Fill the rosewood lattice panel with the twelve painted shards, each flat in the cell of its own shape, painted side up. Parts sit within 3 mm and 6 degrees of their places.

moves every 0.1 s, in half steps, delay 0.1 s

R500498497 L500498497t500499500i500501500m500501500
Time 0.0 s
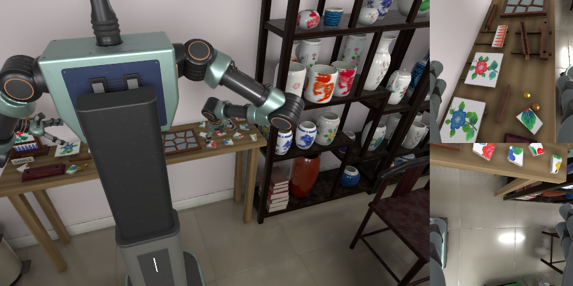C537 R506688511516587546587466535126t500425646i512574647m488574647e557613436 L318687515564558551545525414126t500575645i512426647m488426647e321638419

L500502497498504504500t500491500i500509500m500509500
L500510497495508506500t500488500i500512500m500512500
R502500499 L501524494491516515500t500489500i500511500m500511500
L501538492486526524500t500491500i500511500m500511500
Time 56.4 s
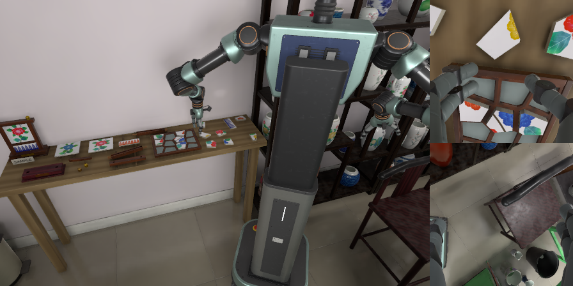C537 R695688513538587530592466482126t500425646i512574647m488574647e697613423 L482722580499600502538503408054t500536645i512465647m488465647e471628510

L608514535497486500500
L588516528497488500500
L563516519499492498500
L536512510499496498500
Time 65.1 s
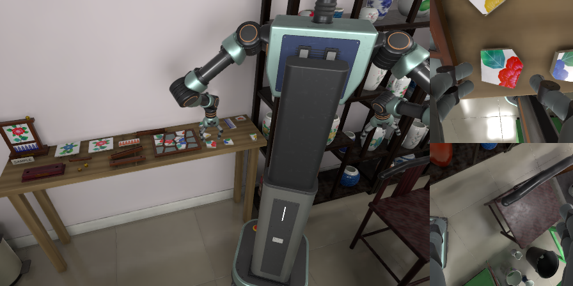C537 R695688513538587530592466482126t500425646i512574647m488574647e697613423 L494727559500600500599500516065t500542645i512460647m488460647e471627497

L502534499
L500530500t500496500i500504500m500504500
L500522500t500495500i500505500m500505500
L500512500t500495500i500505500m500505500
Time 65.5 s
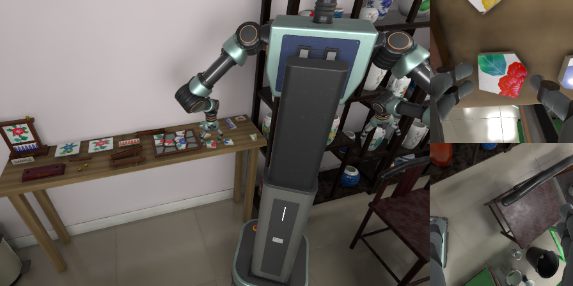C537 R695688513538587530592466482126t500425646i512574647m488574647e697613423 L494734559499600500599501517063t500540645i512461647m488461647e476633496

Lt500495500i500505500m500505500
Lt500495500i500505500m500505500
Lt500501500i500501500m500501500
Lt500496500i500502500m500502500
Lt500492498i500505499m500505499
Lt500488498i500507499m500507499
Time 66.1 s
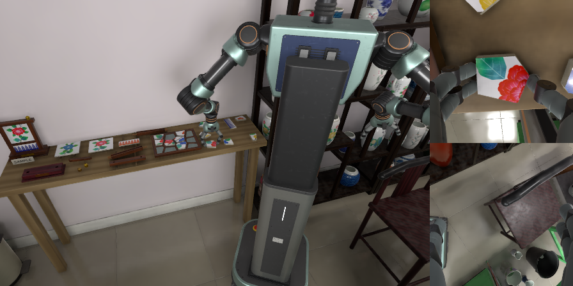C537 R695688513538587530592466482126t500425646i512574647m488574647e697613423 L494735559499600500599501517054t500536645i512465647m488465647e477633496

Li500508499
Li500509499m500509499
L499496498
L499486498
L497474500
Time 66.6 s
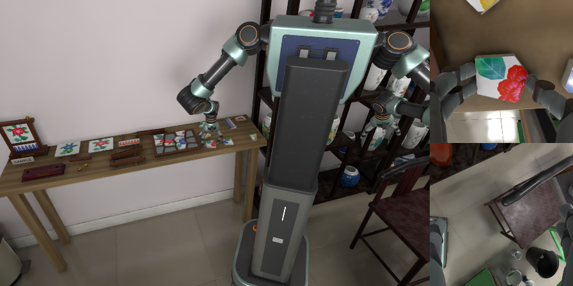C537 R695688513538587530592466482126t500425646i512574647m488574647e697613423 L494734559499600500599501516053t500536645i512465647m488466647e476632496

L490456503500504500500
L475442507500514500500
L443450514499536498500
L410464521499560498500
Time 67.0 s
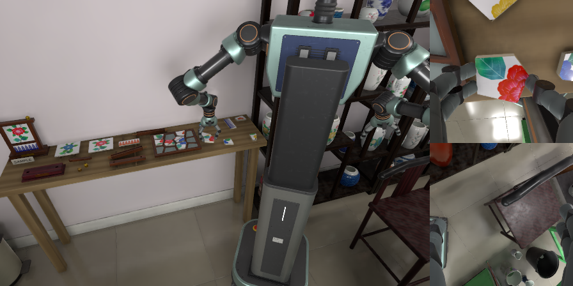C537 R695688513538587530592466482126t500425646i512574647m488574647e697613423 L488724561499600500600501504053t500536645i512465647m488466647e464619501

L395480528500570500500
L397492527500570500500
L401498526500568500500
L407498524500566500500
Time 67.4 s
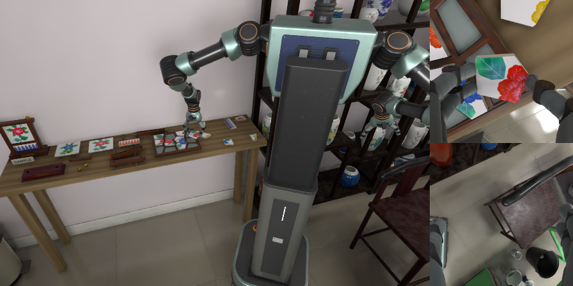C537 R695688513538587530592466482126t500425646i512574647m488574647e697613423 L466722566500600500589500454053t500536645i512465647m488466647e458607511

L409500523500566500500
L410504521501564502500
L413508522501562502500
L416510522501560502500
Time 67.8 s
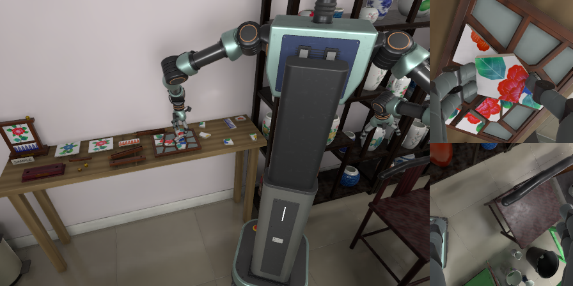C537 R695688513538587530592466482126t500425646i512574647m488574647e697613423 L446723571500600500559500419053t500536645i512465647m488466647e460611514

L426512519500554500500
L446512512498542501500
L466510506500528503500
L482506503501516502500
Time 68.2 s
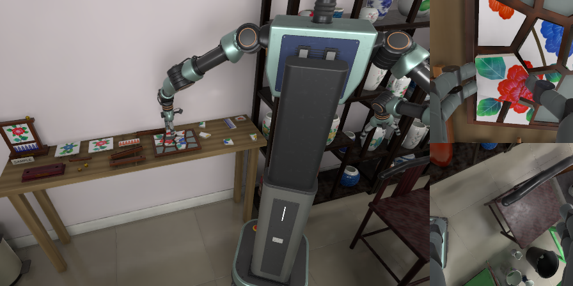C537 R695688513538587530592466482126t500425646i512574647m488574647e697613423 L434726575500600500531500405053t500536645i512465647m488466647e466620519

hold
hold
hold
hold
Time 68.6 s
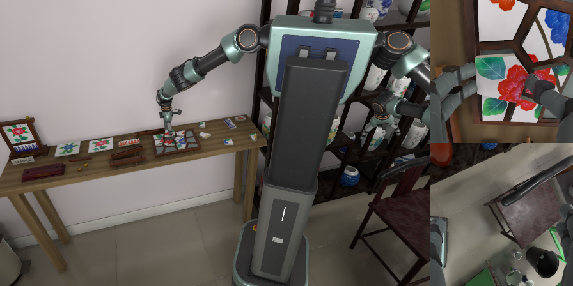C537 R695688513538587530592466482126t500425646i512574647m488574647e697613423 L433726575500600500529500404053t500536645i512465647m488466647e466621520

L496506501493500501500
L497514500487502500500
L503516500490502497500
L504512499t500492499i500506499m500506499
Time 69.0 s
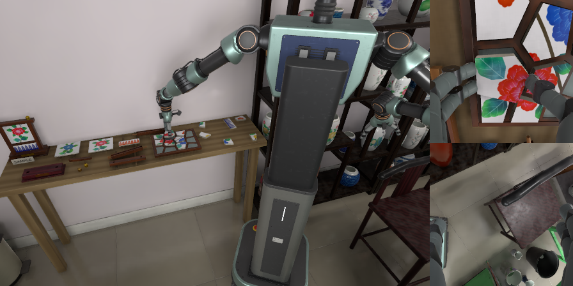C537 R695688513538587530592466482126t500425646i512574647m488574647e697613423 L433729575501600494528494404053t500536645i512465647m488466647e471625525

Lt500497500i500502500m500502500
Lt500501500i500499500m500499500
Lt500502500i500498500m500498500
Lt500503500i500497500m500497500
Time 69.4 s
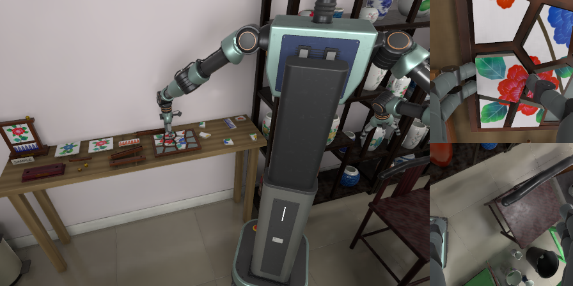C537 R695688513538587530592466482126t500425646i512574647m488574647e697613423 L433730575501600494528494404056t500537646i512464647m488464647e471626526

hold
L500498500
hold
hold
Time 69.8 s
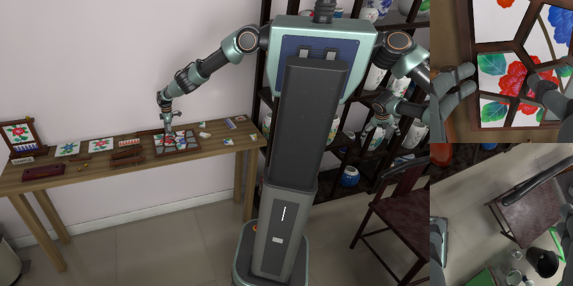C537 R695688513538587530592466482126t500425646i512574647m488574647e697613423 L433730575501600494528494404060t500539646i512462647m488462647e471626526

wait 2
L500484500t500496500i500504500m500504500
L504470502500502500500t500495500i500505500m500505500
L525464516500512500500t500495500i500505500m500505500
L550466532500526500500t500495500i500505500m500505500
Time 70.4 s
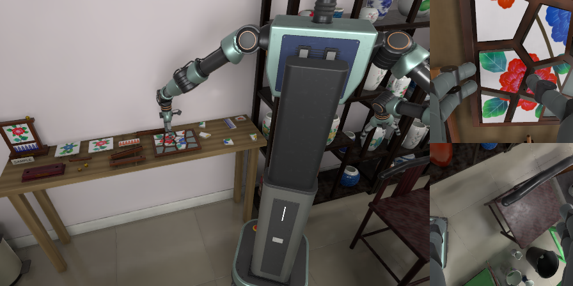C537 R695688513538587530592466482126t500425646i512574647m488574647e697613423 L434726576501600494526494404054t500536646i512465647m488465647e468622523

L567476547502552499500t500497499i500503499m500503499
L576486555503576500500t500493499i500505499m500505499
L578494556503586500500t500498500i500502500m500502500
L578500556503590498500t500495500i500504500m500504500
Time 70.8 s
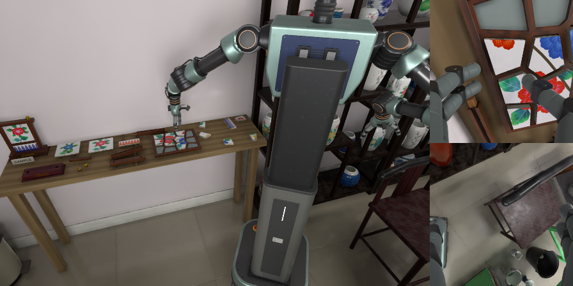C537 R695688513538587530592466482126t500425646i512574647m488574647e697613423 L448722586498600496483495402044t500531645i512470646m488470646e469624523

L578502556503590498500t500502500i500500501m500499500
L578502556503590498500m500499500
L576506555502590499500
L573510552500588497500
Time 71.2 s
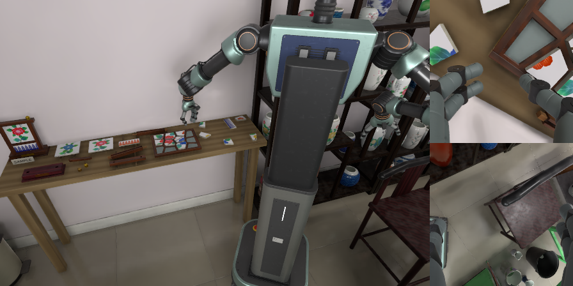C537 R695688513538587530592466482126t500425646i512574647m488574647e697613423 L465722598498600499425498434044t500531645i512470647m488470646e478632529

L567514547500580497500
L554516537500568497500
L537514525502548499500
L521512514502530499500
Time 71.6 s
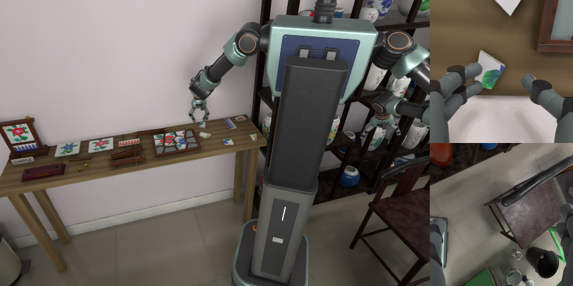C537 R695688513538587530592466482126t500425646i512574647m488574647e697613423 L478726608500600499401499483045t500532645i512470647m488470646e488638536

L508506504500514500500
L503500500
hold
hold
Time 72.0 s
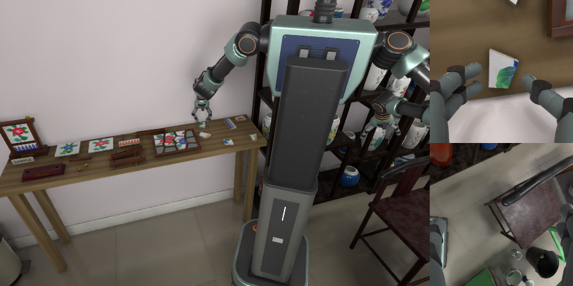C537 R695688513538587530592466482126t500425646i512574647m488574647e697613423 L480727610500600500400500492045t500532645i512470647m488470646e490638537

hold
hold
L499498496
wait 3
L498506504502504499500
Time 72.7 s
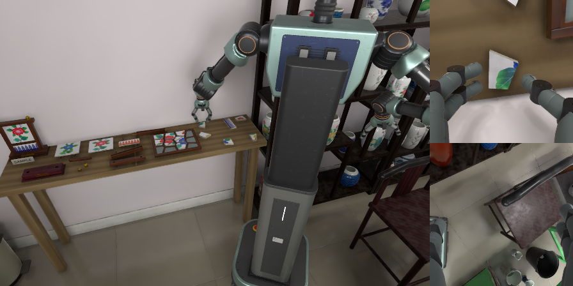C537 R695688513538587530592466482126t500425646i512574647m488574647e697613423 L480727609500600500400500492045t500532645i512470647m488470646e490638537

L497512510502506499500
L501514507
L501516502500502500500
L500522497
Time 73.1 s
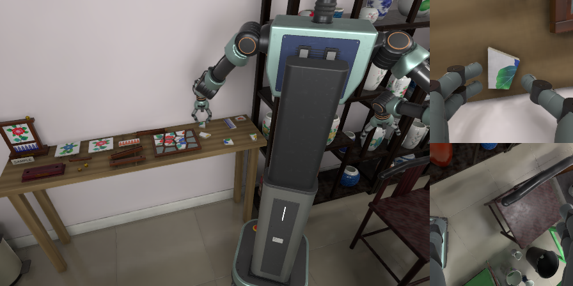C537 R695688513538587530592466482126t500425646i512574647m488574647e697613423 L480731611500600500400500495045t500532645i512470647m488470646e493639540

L500526497t500497500i500505499m500504500
L499520498t500496500i500506499
L499510498m500505500
Lt500496500i500505500m500504500
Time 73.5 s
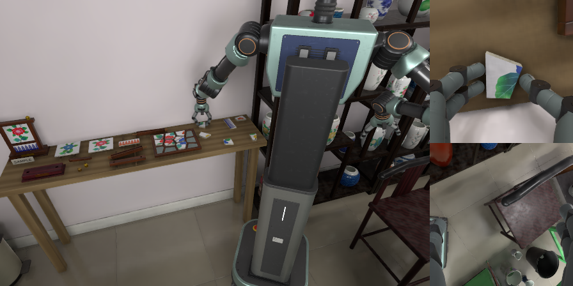C537 R695688513538587530592466482126t500425646i512574647m488574647e697613423 L479735611500600500400500495037t500529645i512475646m488473646e495639542

Lt500496500i500504500m500504500
Lt500501500i500499500m500504500
Li500499500m500505500
Lt500497499i500503499m500502499
